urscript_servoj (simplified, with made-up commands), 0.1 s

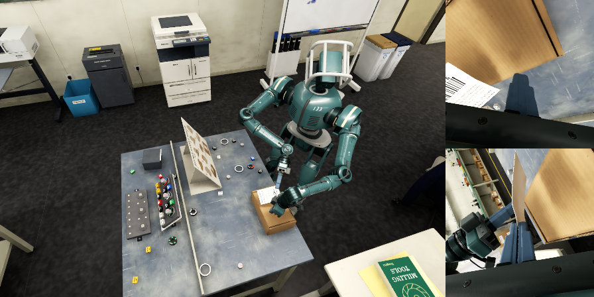R joints 83 6 -106 101 14 -68 6, 510 123 942, 81 36 -46, -42 -19 -89, 0. L joints 68 23 -54 55 72 -88 -51, 622 177 899, 8 -30 -95, 96 27 -1, 0. Torso joints 386. Base. Camera 1234 402 2009, -50 -47 -73, -69 72 1
right: servoj([1.4472, 0.1035, -1.8451, 1.7546, 0.2430, -1.1908, 0.1032])
right: rq_move(255)
left: servoj([1.1876, 0.4086, -0.9471, 0.9579, 1.2600, -1.5286, -0.8914])
left: rq_move(255)
set_torso([0.386])
set_base([0.000, 0.000, 0.0000])

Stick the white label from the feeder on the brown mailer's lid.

right: servoj([1.4397, 0.0892, -1.8464, 1.7359, 0.2390, -1.1879, 0.1040])
